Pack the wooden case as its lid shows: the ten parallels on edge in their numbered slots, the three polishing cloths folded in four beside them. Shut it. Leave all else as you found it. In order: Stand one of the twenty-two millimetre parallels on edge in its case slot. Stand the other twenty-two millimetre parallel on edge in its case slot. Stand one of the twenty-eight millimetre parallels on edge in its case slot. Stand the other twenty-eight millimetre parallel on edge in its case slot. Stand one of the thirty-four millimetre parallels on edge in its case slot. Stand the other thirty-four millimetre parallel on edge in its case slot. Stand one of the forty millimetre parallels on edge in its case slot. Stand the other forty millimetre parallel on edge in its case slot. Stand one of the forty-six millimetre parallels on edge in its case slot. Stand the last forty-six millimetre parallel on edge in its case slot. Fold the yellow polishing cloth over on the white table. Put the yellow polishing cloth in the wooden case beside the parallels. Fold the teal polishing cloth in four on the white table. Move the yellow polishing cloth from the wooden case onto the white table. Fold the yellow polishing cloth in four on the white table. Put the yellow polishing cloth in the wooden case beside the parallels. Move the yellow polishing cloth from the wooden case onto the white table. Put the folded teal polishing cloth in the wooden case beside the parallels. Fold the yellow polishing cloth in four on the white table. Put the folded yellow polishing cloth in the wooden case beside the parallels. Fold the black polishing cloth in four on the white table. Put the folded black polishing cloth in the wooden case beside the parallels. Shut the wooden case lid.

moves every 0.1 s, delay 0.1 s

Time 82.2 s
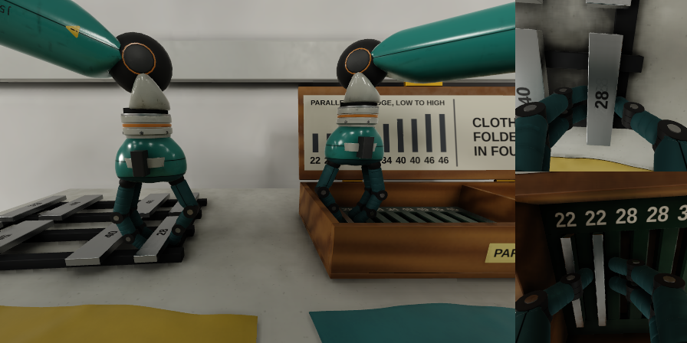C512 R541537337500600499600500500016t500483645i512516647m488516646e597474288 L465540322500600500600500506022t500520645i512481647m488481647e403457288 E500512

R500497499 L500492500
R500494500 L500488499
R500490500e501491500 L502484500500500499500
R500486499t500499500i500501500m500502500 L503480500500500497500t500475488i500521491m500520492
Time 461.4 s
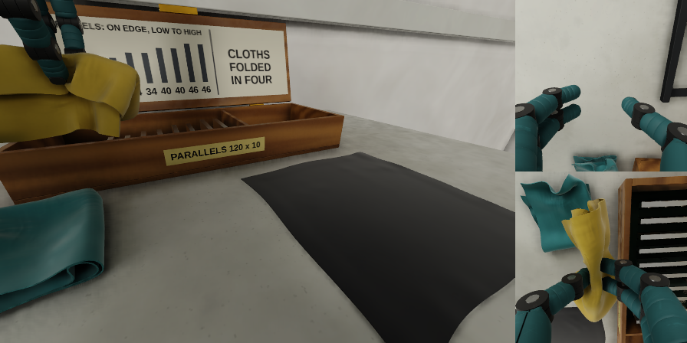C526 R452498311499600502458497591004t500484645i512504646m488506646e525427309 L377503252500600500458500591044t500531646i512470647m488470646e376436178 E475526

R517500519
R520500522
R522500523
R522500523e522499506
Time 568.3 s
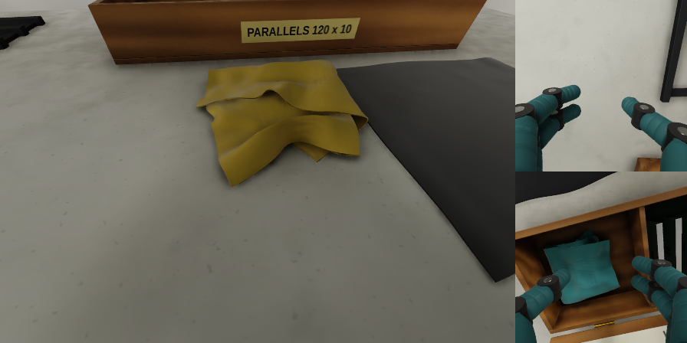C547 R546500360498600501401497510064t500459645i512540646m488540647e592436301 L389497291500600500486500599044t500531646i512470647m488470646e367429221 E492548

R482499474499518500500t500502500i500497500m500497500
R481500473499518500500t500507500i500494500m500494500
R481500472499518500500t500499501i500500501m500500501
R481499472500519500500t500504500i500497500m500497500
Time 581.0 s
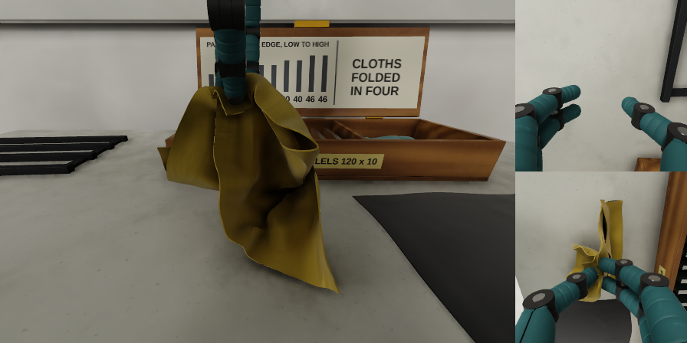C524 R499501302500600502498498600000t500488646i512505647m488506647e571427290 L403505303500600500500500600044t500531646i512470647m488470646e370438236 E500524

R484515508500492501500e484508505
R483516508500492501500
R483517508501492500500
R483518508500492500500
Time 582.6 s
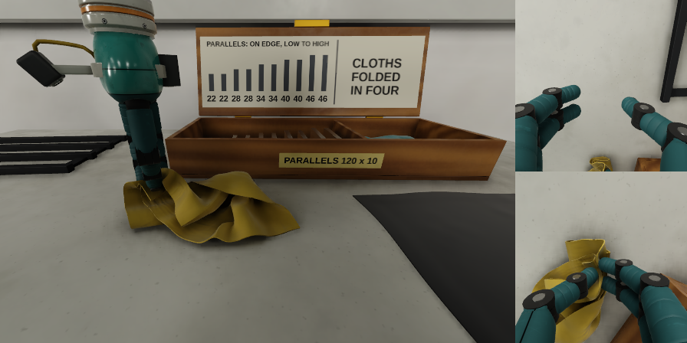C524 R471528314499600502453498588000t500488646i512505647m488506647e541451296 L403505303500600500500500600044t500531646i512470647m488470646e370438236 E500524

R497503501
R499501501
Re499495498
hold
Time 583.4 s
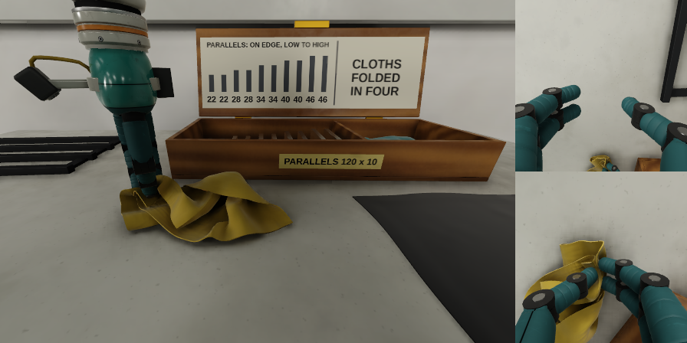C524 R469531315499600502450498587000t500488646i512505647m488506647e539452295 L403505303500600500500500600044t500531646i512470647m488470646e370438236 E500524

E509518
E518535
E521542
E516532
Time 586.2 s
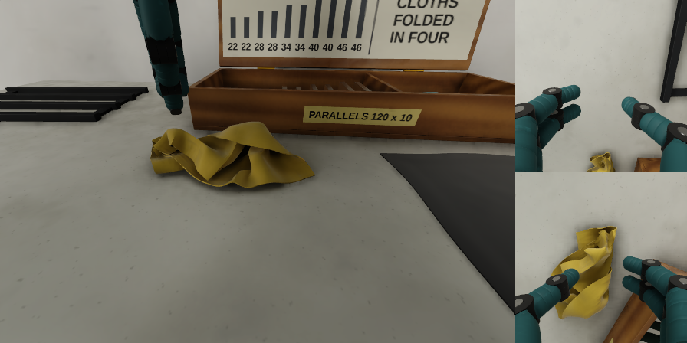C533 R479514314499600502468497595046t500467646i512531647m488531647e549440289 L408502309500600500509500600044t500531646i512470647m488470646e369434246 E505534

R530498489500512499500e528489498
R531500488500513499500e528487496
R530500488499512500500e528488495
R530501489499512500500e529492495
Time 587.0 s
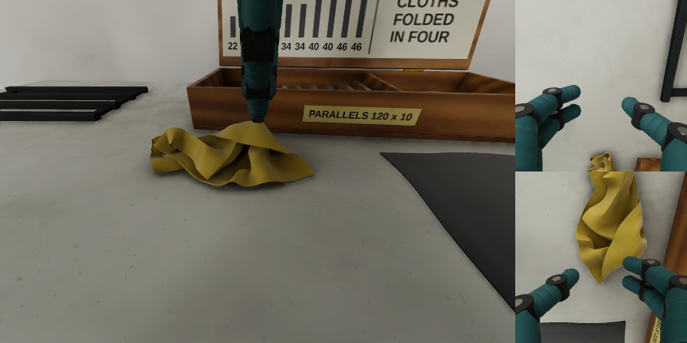C533 R504514304499600503503497600046t500467646i512531647m488531647e573432286 L408501309500600500509500600044t500531646i512470647m488470646e369435246 E505534

R512514497
R508511499500501500500
R506507499500501500500
R503504499
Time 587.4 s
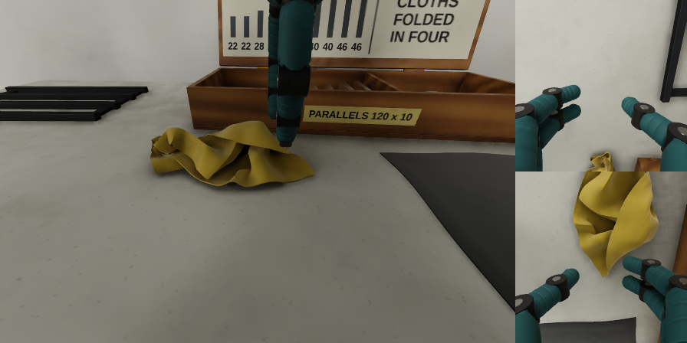C533 R509519303500600502508498600046t500467646i512531647m488531647e577434286 L407501309500600500509500600044t500531646i512470647m488470646e369435246 E505534

R501502500
hold
hold
hold
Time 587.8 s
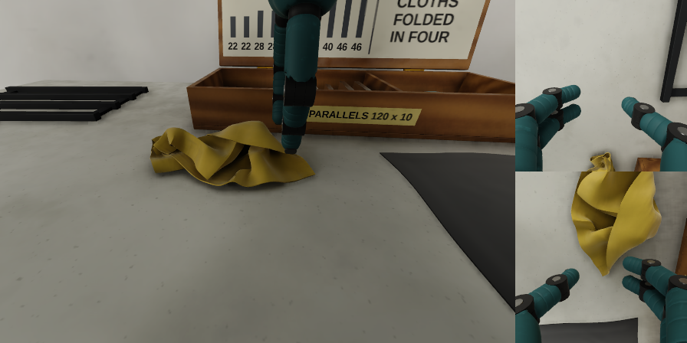C533 R510520303500600502508498600046t500467646i512531647m488531647e578435286 L408501309500600500509500600044t500531646i512470647m488470646e369435246 E505534

R500500500
R500502500
R501507501
R501512502
R502516502
R502518502e499506502
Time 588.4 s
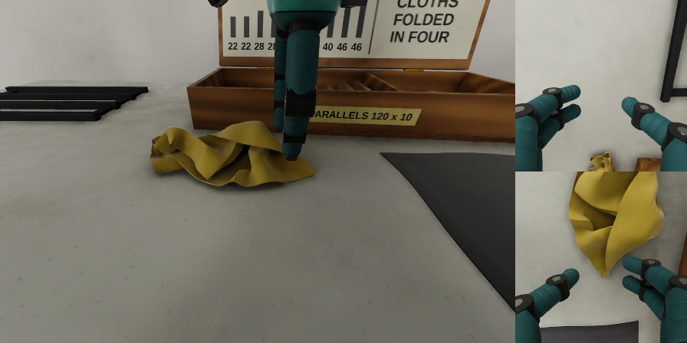C533 R511523303500600502508498600046t500467646i512531647m488531647e578437287 L408501309500600500509500600044t500531646i512470647m488470646e369435246 E505534

R502516502
R501513502
R501511501
R500508500
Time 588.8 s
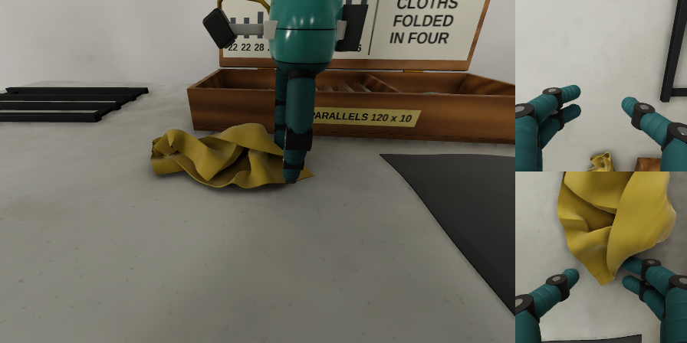C533 R512531304500600502508498600046t500467646i512531647m488531647e577440288 L408502309500600500509500600044t500531646i512470647m488470646e369434246 E505534

R500506500
R500504500
R500502500
R500502500
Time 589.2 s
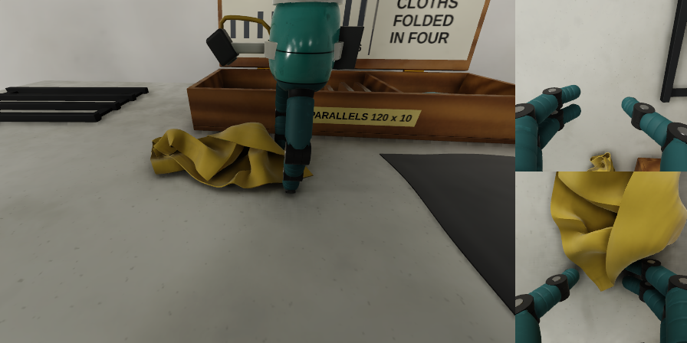C533 R512533304500600502508498600046t500467646i512531647m488531647e577442288 L408502309500600500509500600044t500531646i512470647m488470646e369434246 E505534

hold
Rt500501500
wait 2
Rt500505500i500495500m500495500
hold
Ri500495500m500495500
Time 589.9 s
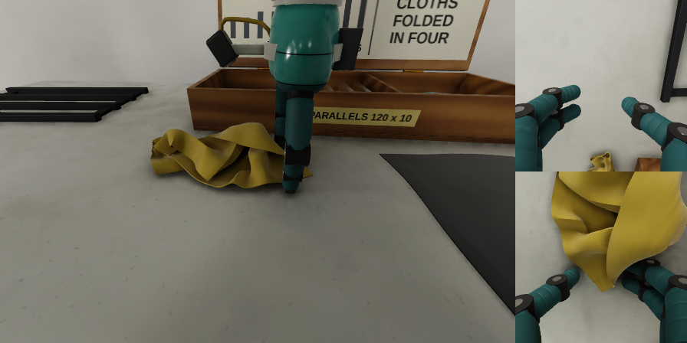C533 R512534304500600502508498600043t500469645i512529647m488529647e577442288 L408502309500600500509500600044t500531646i512470647m488470646e369434246 E505534

Rt500505500i500495500m500495500
Ri500495500m500495500
Rt500505500i500495500m500495500
Rt500505500i500495500m500495500
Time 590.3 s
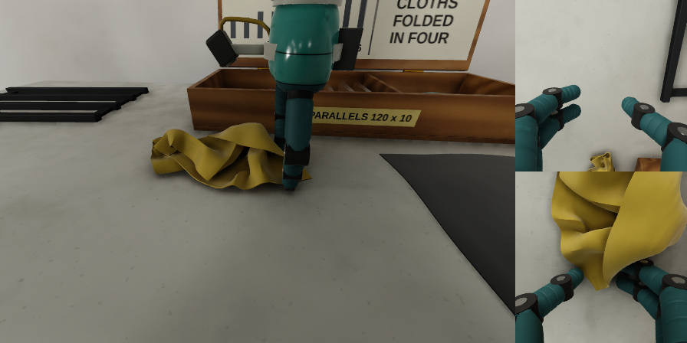C533 R512534304500600502508498600033t500473645i512523647m488523647e577442288 L408502309500600500509500600044t500531646i512470647m488470646e369434246 E505534

Ri500495500m500495500
Rt500505500i500495500m500495500
Rt500505500i500495500m500495500
Ri500495500m500495500
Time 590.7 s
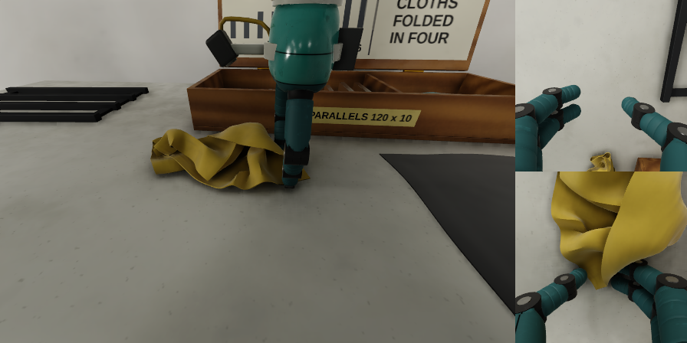C533 R512534304500600502508498600024t500477645i512518647m488518647e577442288 L408502309500600500509500600044t500531646i512470647m488470646e369434246 E505534

Rt500505500i500495500m500495500
Rt500505500i500495500m500495500
Ri500495500m500495500
Rt500505500i500495500m500495500
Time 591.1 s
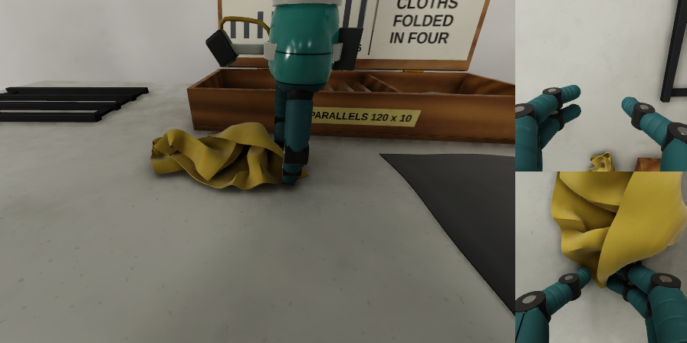C533 R512534304500600502508498600014t500482645i512512647m488512647e577442288 L408502309500600500509500600044t500531646i512470647m488470646e369434246 E505534

Rt500505500i500494500m500495500
Rt500505500i500494500m500494500
Rt500505500i500494500m500494500
Rt500505500i500494500m500494500
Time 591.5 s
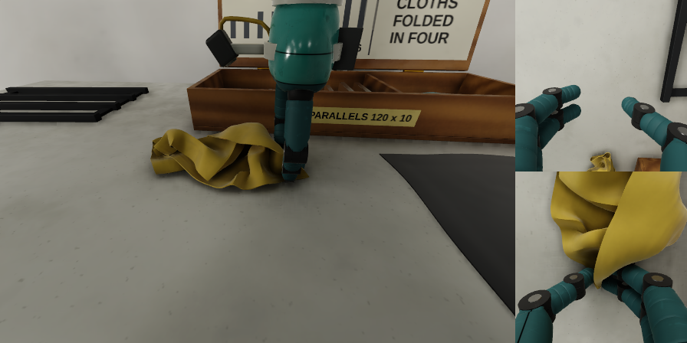C533 R512534304500600502508498600003t500486645i512506647m488506647e577442288 L408502309500600500509500600044t500531646i512470647m488470646e369434246 E505534

Rt500505500i500494500m500495500
Rt500505500
Rt500505500
Rt500506499
Rt500505498i500495498m500495498
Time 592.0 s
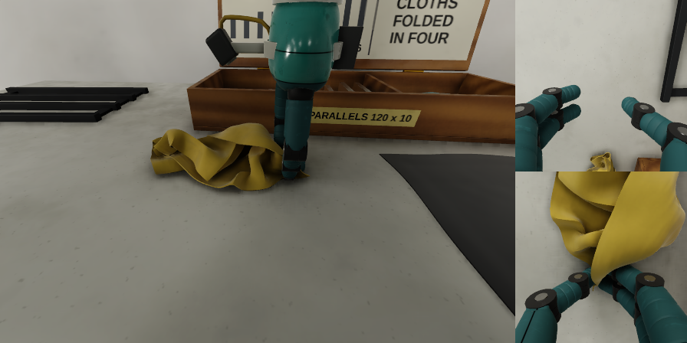C533 R512533304500600502508498600000t500490647i512503648m488503648e577442288 L408502309500600500509500600044t500531646i512470647m488470646e369434246 E505534

Rt500508496i500492496m500492496
Rt500510496i500491496m500491496
Rt500510496
Ri500492496
Rt500509496
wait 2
Rt500510496i500491496m500491496
R500501500
R500498500
R500495500
R500492500t500510495
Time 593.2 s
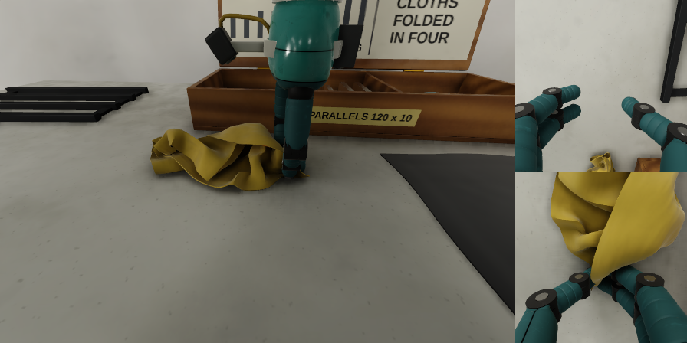C533 R512533304500600502508498600000t500491646i512502648m488502647e577442288 L408502309500600500509500600044t500531646i512470647m488470646e369434246 E505534

R499490500
R499488500
R499487500
R497484500
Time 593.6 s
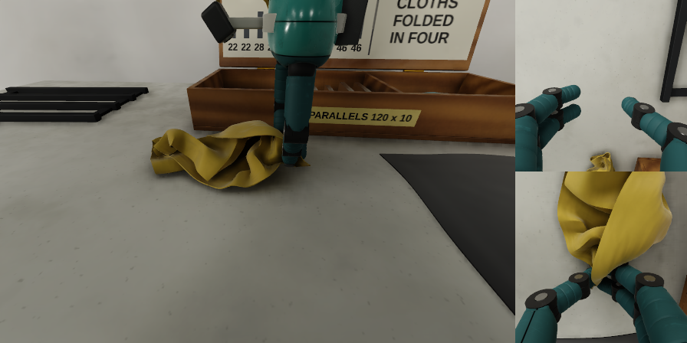C533 R511528304500600502508498600000t500491646i512502647m488502647e577440288 L408502309500600500509500600044t500531646i512470647m488470646e369434246 E505534

R495480500
R494477501
R493475501e496485496
R493473500
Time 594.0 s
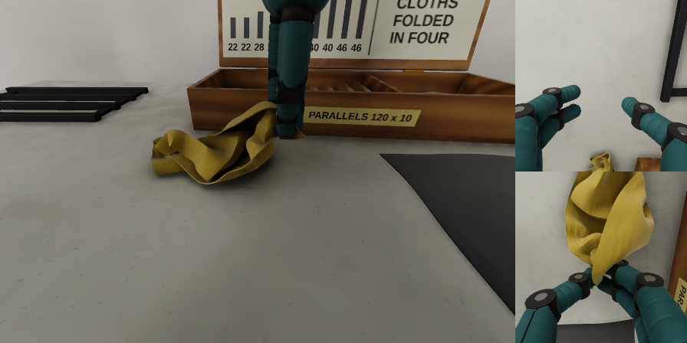C533 R509519304500600502508498600000t500490646i512502647m488502647e577436286 L408502309500600500509500600044t500531646i512470647m488470646e369434246 E505534

R493473500
R493473501
R493474501
R492474501
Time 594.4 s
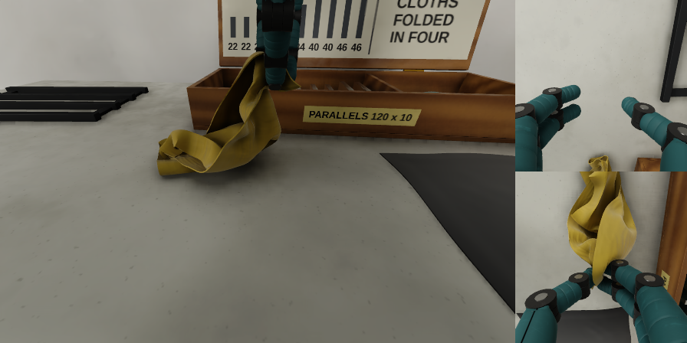C533 R506506305500600503509497600000t500490646i512502647m488502647e575429285 L408502309500600500509500600044t500531646i512470647m488470646e369434246 E505534

R493474500
R493473500e495485494
R494472501
R495470501
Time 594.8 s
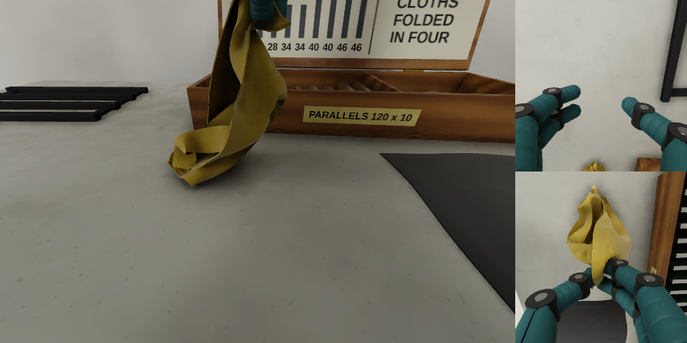C533 R503495305500600503509497600000t500490646i512502647m488502647e573424283 L408502309500600500509500600044t500531646i512470647m488470646e369434246 E505534

R495469500
R496469500
R496469501
R496469501
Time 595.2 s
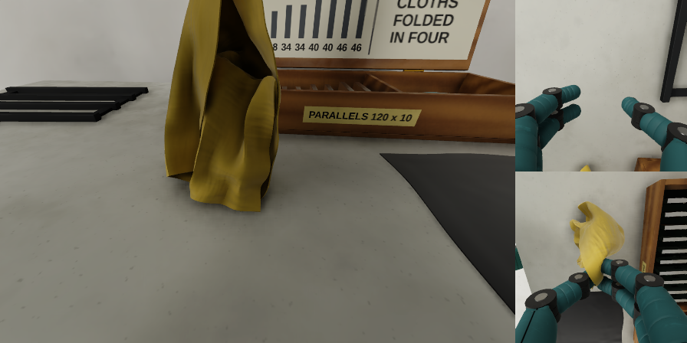C533 R501481305500600502509498600000t500491646i512502647m488502647e571419280 L408502309500600500509500600044t500531646i512470647m488470646e369434246 E505534

R496468500e493486492
R497469500e493486492
R496469500e492488493
R496468500e490489494
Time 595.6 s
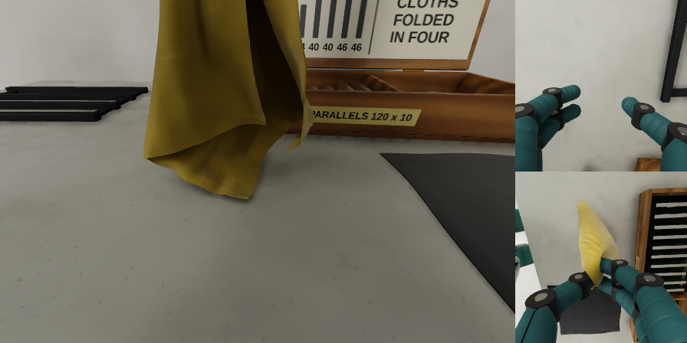C533 R499467305500600502509498600000t500491646i512502647m488502647e569413277 L408501309500600500509500600044t500531646i512470647m488470646e369434246 E505534

R497470501e490490494
R497474501
R497479500
R498488500
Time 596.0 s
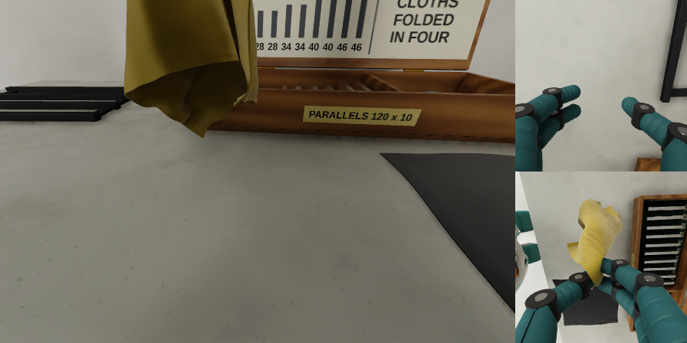C533 R498454305500600502509498600000t500491646i512502647m488502647e565409274 L408502309500600500509500600044t500531646i512470647m488470646e369434246 E505534

R499494500
hold
hold
R500500500
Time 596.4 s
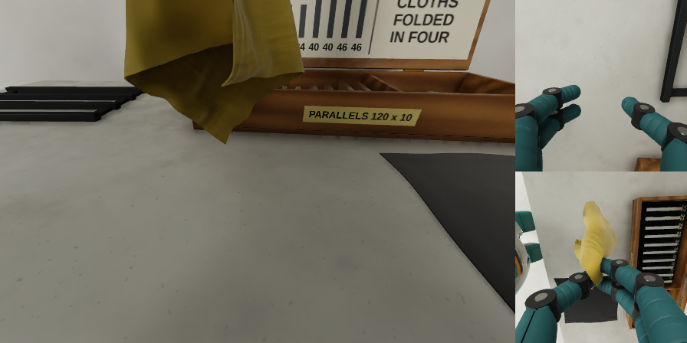C533 R497452305500600502509498600000t500491646i512502647m488502647e564408273 L408502309500600500509500600044t500531646i512470647m488470646e369434246 E505534

hold
hold
E500489
E500465
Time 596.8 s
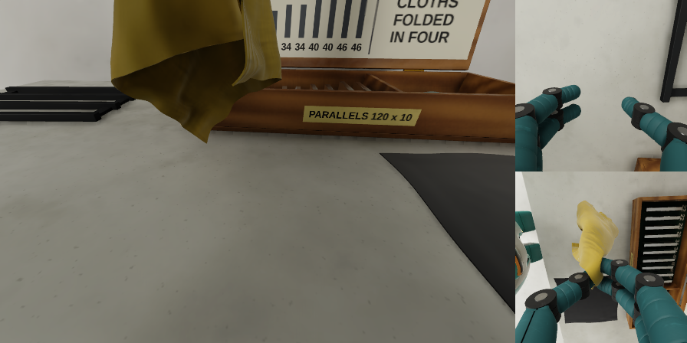C533 R497452305500600502509498600000t500491646i512502647m488502647e564408273 L408502309500600500509500600044t500531646i512470647m488470646e369434246 E505534

E500440
E500430
E500444
hold
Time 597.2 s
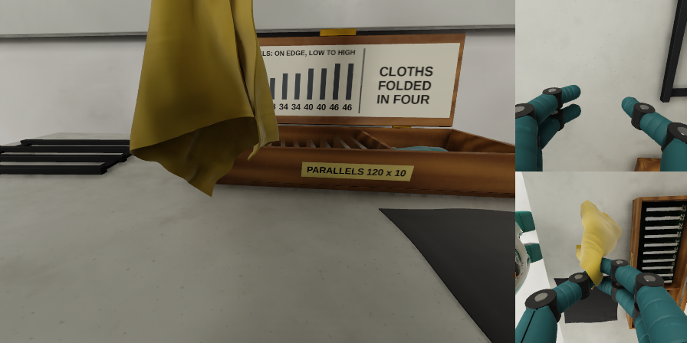C521 R496454306500600502509498600000t500491646i512502647m488502647e562411274 L406504310500600500508500600044t500531646i512470647m488470646e368437247 E505520

hold
hold
hold
hold
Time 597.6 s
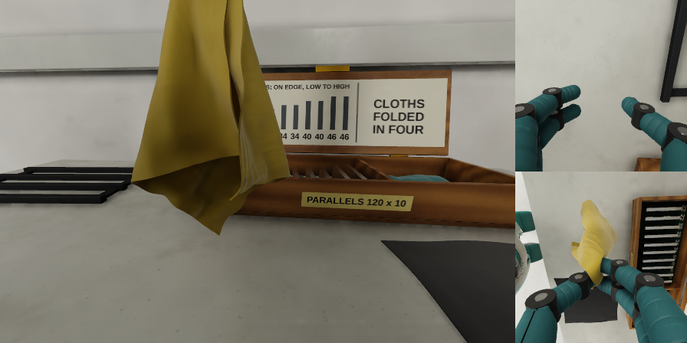C516 R496459304500600502509498600000t500491646i512502647m488502647e562416272 L406509309500600500509500600044t500531646i512470647m488470646e368442245 E505516

hold
hold
hold
hold
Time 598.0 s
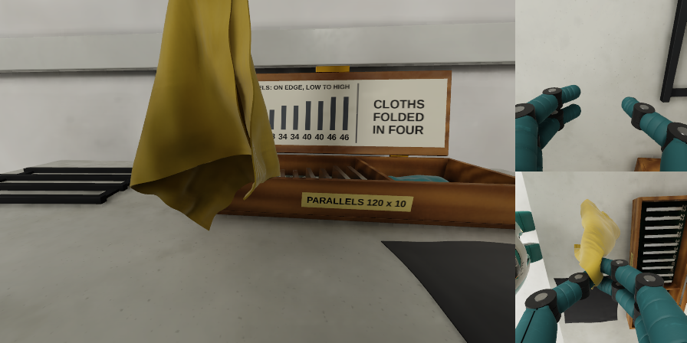C516 R496459304500600502509498600000t500491646i512502647m488502647e562416272 L406509309500600500509500600044t500531646i512470647m488470646e368442245 E505516

hold
hold
hold
hold
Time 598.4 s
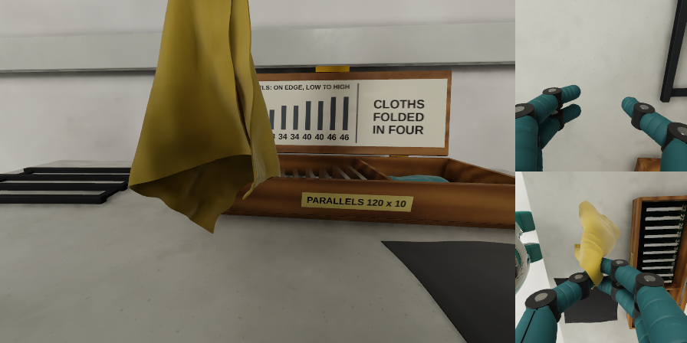C516 R496459304500600502509498600000t500491646i512502647m488502647e562416272 L406509309500600500509500600044t500531646i512470647m488470646e368442245 E505516

hold
hold
hold
hold
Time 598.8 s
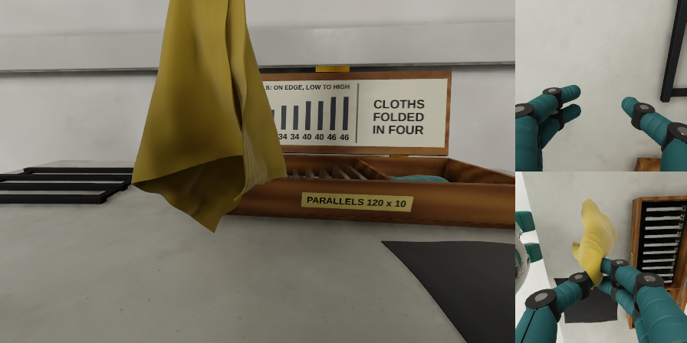C516 R496459304500600502509498600000t500491646i512502647m488502647e562416272 L406509309500600500509500600044t500531646i512470647m488470646e368442245 E505516

hold
hold
hold
hold
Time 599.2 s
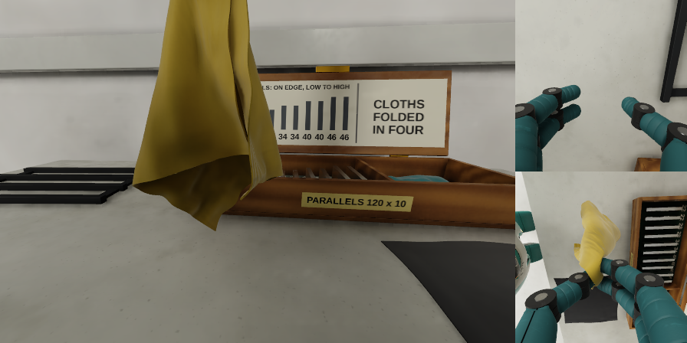C516 R496459304500600502509498600000t500491646i512502647m488502647e562416272 L406509309500600500509500600044t500531646i512470647m488470646e368442245 E505516

hold
hold
hold
hold
